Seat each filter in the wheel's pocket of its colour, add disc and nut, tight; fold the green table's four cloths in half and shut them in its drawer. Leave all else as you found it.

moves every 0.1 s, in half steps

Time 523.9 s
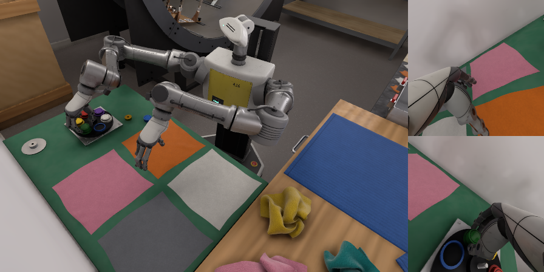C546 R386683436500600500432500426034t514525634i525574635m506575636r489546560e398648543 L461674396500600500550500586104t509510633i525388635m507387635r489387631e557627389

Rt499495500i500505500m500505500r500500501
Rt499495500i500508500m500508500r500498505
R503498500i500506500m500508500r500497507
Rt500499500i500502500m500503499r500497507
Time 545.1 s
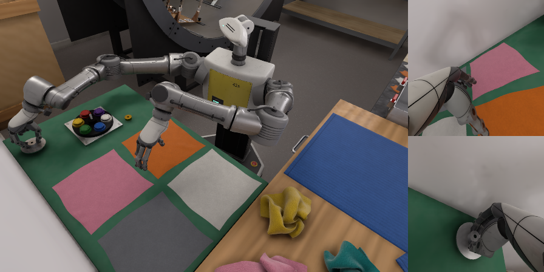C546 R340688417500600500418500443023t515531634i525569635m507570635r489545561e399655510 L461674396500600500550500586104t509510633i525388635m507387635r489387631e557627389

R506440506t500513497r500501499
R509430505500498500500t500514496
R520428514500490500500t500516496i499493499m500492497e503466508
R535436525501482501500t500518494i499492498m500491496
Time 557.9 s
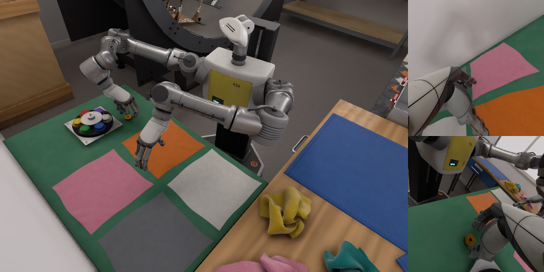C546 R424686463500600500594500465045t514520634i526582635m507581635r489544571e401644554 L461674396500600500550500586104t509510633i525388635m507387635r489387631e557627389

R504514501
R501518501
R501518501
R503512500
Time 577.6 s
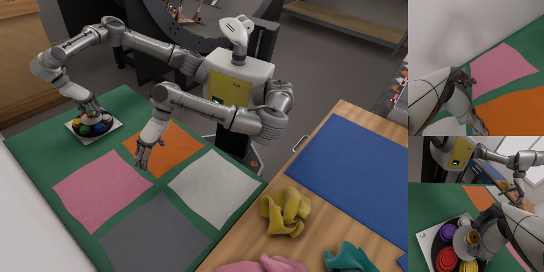C546 R389675450500600500596500474038t514524634i526578635m507578635r489544571e405621528 L461674396500600500550500586104t509510633i525388635m507387635r489387631e557627389

Ri500496500
Rt500499500i500496500m500495500
Ri500496500m500495500
Ri500496500m500495500
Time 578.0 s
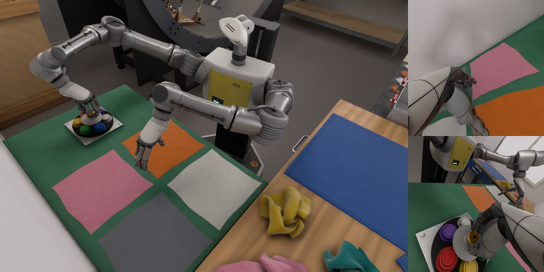C546 R389675450500600500596500474031t514525634i526573635m507572635r489544571e405621528 L461674396500600500550500586104t509510633i525388635m507387635r489387631e557627389

Ri500496500m500495500
Ri500496500m500495500
Ri500496500m501500500
Rt500502500i499500500m500499499
Rt501510499i499497499m500496498r500500499
Rt501516497i499493498m499492497r500500497
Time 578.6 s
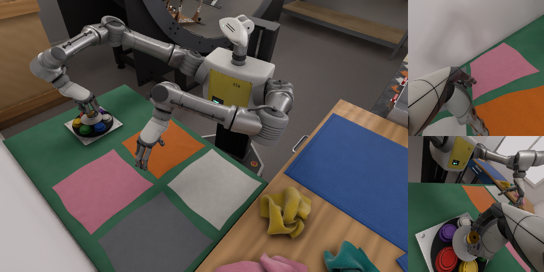C546 R389675450500600500596500474026t514526634i525569635m507568635r489544571e405621528 L461674396500600500550500586104t509510633i525388635m507387635r489387631e557627389

Rt501514497i499493498
Rt501514497i499492498m500491497r500500497
Rt501515497i499492498m500491497r500500497
Rt501515496r500500497
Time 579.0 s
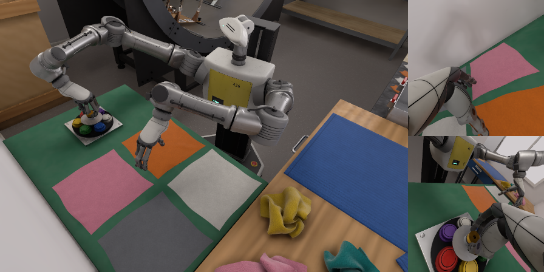C546 R389675450500600500596500474024t515527634i526568635m507567635r489544567e405621528 L461674396500600500550500586104t509510633i525388635m507387635r489387631e557627389

Rt501516496r500500497
Rt501517496i498492498m499491497r500501497
R501498501500504500500t501517495i498491497r500501497
R501498501499508501500t501517495m500490496r500501497
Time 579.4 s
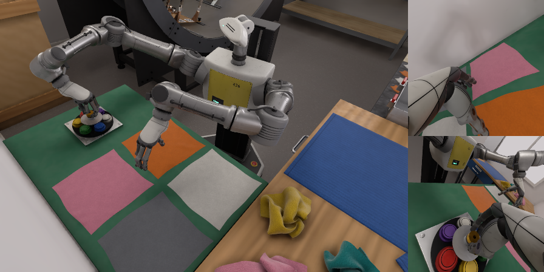C546 R389675450500600500596500473024t515527634i526568636m506567636r489544564e405621528 L461674396500600500550500586104t509510633i525388635m507387635r489387631e557627389

R501498501499514501500t501517496m500490496
R503498503500518500500t501518496i499490497r500501498
R501498501500524500500t501520495m499489496
R501498501500528500500t501520495r500502499
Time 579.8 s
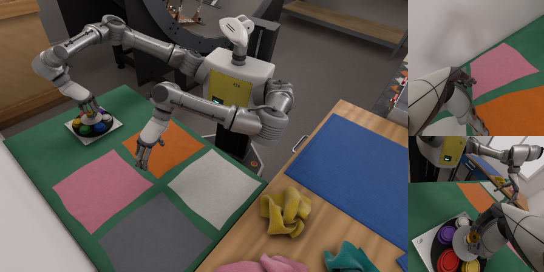C546 R389675450500600500593500463024t515527634i526567635m507567636r489545561e405621532 L461674396500600500550500586104t509510633i525388635m506387635r489387631e557627389

R503498503500534500500t501520495i498490497
R503498503500540500500t501520495
R503498503499544501500t501520494m500489495
R503498503499550501500t501520494e507494545
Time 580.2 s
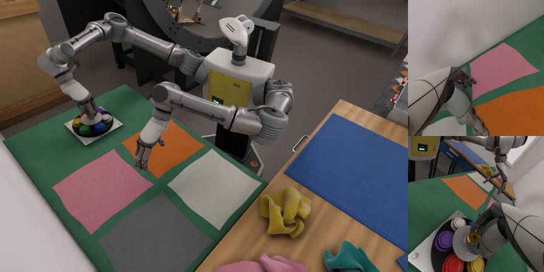C546 R389675450500600501581500441024t515527634i526567635m506567636r489547560e405621540 L461674396500600500550500586104t509510633i525388635m507387635r489387631e557627389

R503498503500554500500t501520494
R503498503500558500500t501520495
R503498503499562501500t501520495
R503498503499564501500t501520495
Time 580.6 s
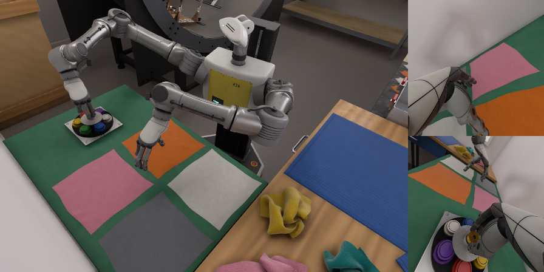C546 R389675449500600501548501412024t515527634i526567635m507567635r489547560e407620550 L461674396500600500550500586104t509510633i525388635m507387635r489387631e557627389

R504498504499564501500t501520495
R504498504500564500500t501520495
R504498504500564500500t500519495e509502531
R504498504499562501500t500519494
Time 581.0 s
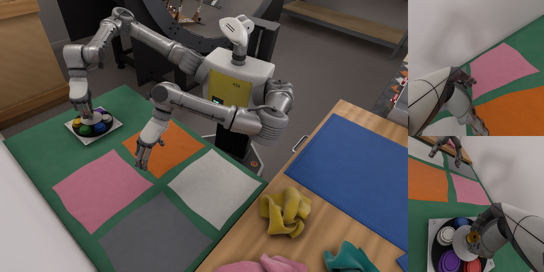C546 R388675450501600501504501400024t515528634i526568636m507568636r489547560e409621559 L461674396500600500550500586104t509510633i525388635m507387635r489387631e557627389

R506498503499562501500t500519494
R506498503500564500500t500519495
R506498503500564500500t500519495
R506498503499564501500t500519495
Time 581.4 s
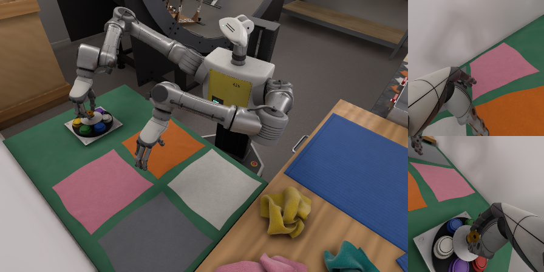C546 R388675450501600500461500408024t515528634i526568636m507568636r489547560e410622562 L461674396500600500550500586104t509510633i525388635m507387635r489387631e557627389

R506498503500564503500t500519495
R507498501501564501500t500518495e496482469
R507498501500562500500t500518495
R507498501500564500500t500518495m499487495
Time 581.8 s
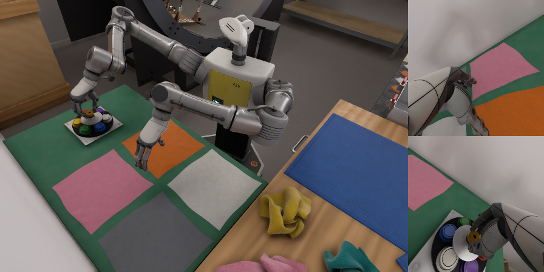C546 R388675450500600499424500435024t515528634i526568636m507568636r489547560e409620558 L461674396500600500550500586104t509510633i525388635m507387635r489387631e557627389

R507498501503564500500t500518495
R507498501503564500500t500518495e500468439
R507498501501562501500t500518495
R507498501501562501500t500518495
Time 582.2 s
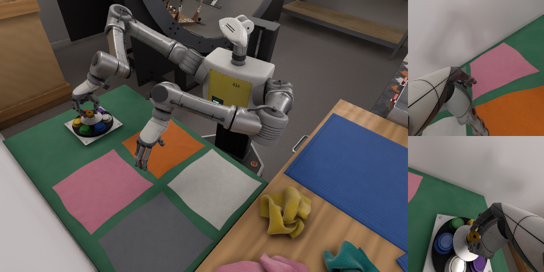C546 R388675450500600499403500474023t515528634i526568636m506568636r489547560e409615547 L461674396500600500550500586104t509510633i525388635m507387635r489387631e557627389

R507498501503564500500t500518495i498488496
R507498501503564500500t499518495
R507498501503564500500t499518495e509472426
R507498501500564500500t499518495
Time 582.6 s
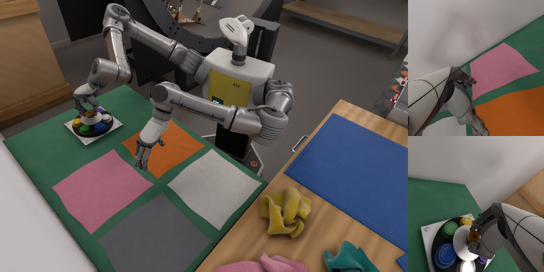C546 R388675450500600500402500519023t515528634i527568636m506568636r489547560e410610535 L461674396500600500550500586104t509510633i525388635m507387635r489387631e557627389

R507498501500564500500t499518495
R506498500503562500500t499518495
R506498500503560500500t499518495e514484433
R507498498501556499500t499518495
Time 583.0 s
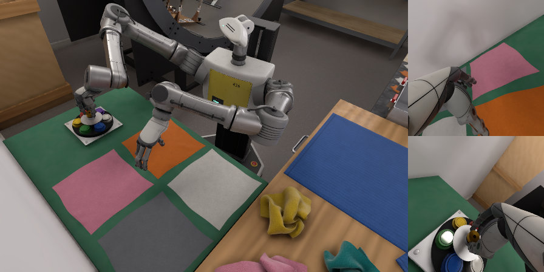C546 R388675450500600500419500559023t515528634i527568635m506568636r489547560e412606523 L461674396500600500550500586104t509510633i525388635m507387635r489387631e557627389

R507498498500552500500t499518495
R506498500500548500500t499518495
R507498501500544500500t499518495
R507498498501538499500t499518495e513494460
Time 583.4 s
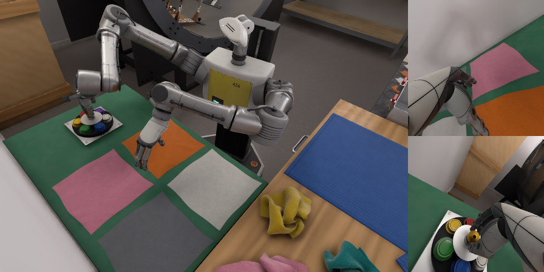C546 R388675450500600499444500583023t515528634i527568635m506567636r489547560e414606515 L461674396500600500550500586104t509510633i525388635m507387635r489387631e557627389

R507498498501532499500t499518495e519484460
R507498498500526500500t499518495
R506498500500520500500t499518495
R506498500500516500500t499518495i497488496
